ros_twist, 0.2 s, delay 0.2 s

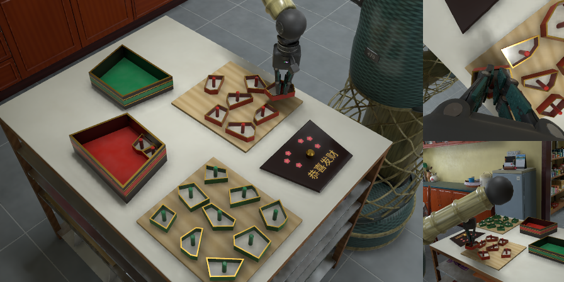R 487 -94 94, 0 0 -100, 79 -61 0, 11. Base. Camera 1271 717 1049, -36 -57 -74, -84 54 0

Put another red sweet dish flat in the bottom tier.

twist: {linear: {x: 0.218, y: -0.054, z: 0.057}, angular: {x: -0.01, y: -0.03, z: -0.55}}
gripper: {position: 0.000}
cmd_vel: {linear: {x: 0.000, y: 0.000}, angular: {z: 0.00}}
